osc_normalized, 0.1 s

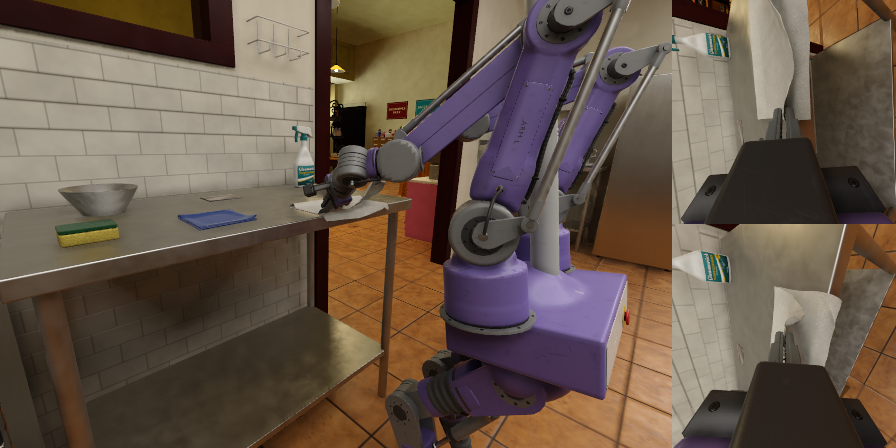R 363 -42 985, 77 0 -64, -64 0 -77, 2. L 356 184 926, 76 -38 -53, -57 0 -82, 5. Camera -283 774 1102, 69 -68 -25, -70 -71 2

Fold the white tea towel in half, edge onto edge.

[0.000, 0.000, 0.002, 0.000, 0.000, 0.000, 1.00, -0.004, 0.001, -0.002, 0.000, 0.000, 0.000, 1.00]
